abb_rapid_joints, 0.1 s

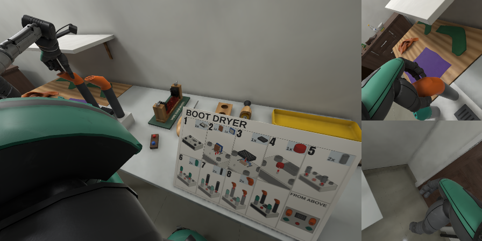R joints 97 93 -83 128 -120 83 -109, 437 -397 234, -1 1 -100, 82 -57 -1, 68, tips 15 5 124, 23 88 126, 6 88 125, -10 40 66, -21 39 60. L joints 74 109 -62 54 66 -71 48, 159 893 294, 0 2 -100, 15 -99 -2, 41, tips 14 -17 124, 24 -73 126, 6 -73 126, -10 -43 56, -22 -42 51. Torso joints 237. Base. Head 46 38. Camera 117 62 534, 46 57 -68, 71 -69 -10
T_ROB_R: MoveAbsJ [96.9,93.3,-82.7,128.3,-120.2,82.7,-109.0], vmax, fine, tool0;
T_ROB_R: g_MoveTo 68.4;
T_ROB_R: Set_thumb [14.6,4.7,124.3];
T_ROB_R: Set_index [23.2,88.4,125.8];
T_ROB_R: Set_middle [6.4,87.9,125.2];
T_ROB_R: Set_ring [-10.0,40.2,66.2];
T_ROB_R: Set_little [-21.0,39.1,60.0];
T_ROB_L: MoveAbsJ [74.2,109.1,-62.5,53.7,65.7,-71.5,47.7], vmax, fine, tool0;
T_ROB_L: g_MoveTo 41.5;
T_ROB_L: Set_thumb [14.3,-16.7,124.4];
T_ROB_L: Set_index [23.9,-73.0,125.6];
T_ROB_L: Set_middle [5.6,-73.5,125.9];
T_ROB_L: Set_ring [-10.4,-43.2,55.6];
T_ROB_L: Set_little [-22.1,-42.3,50.7];
Set_torso [237.2];
Set_base [0.0,0.0,0.0];
Set_head [46.0,38.1];

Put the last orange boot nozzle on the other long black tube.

T_ROB_R: MoveAbsJ [97.0,93.1,-82.6,128.4,-120.2,82.9,-108.9], vmax, fine, tool0;
T_ROB_R: Set_thumb [14.6,5.0,124.3];
T_ROB_R: Set_index [23.2,88.6,125.8];
T_ROB_R: Set_ring [-10.1,40.2,66.3];
T_ROB_R: Set_little [-20.7,39.1,60.1];
T_ROB_L: MoveAbsJ [74.2,108.7,-63.0,53.3,65.7,-71.2,47.9], vmax, fine, tool0;
T_ROB_L: g_MoveTo 26.7;
T_ROB_L: Set_thumb [16.9,-46.0,117.3];
T_ROB_L: Set_index [21.7,-58.7,122.2];
T_ROB_L: Set_middle [5.4,-57.2,120.9];
T_ROB_L: Set_ring [-10.6,-43.5,55.5];
T_ROB_L: Set_little [-21.7,-42.3,50.6];
Set_head [45.9,38.1];
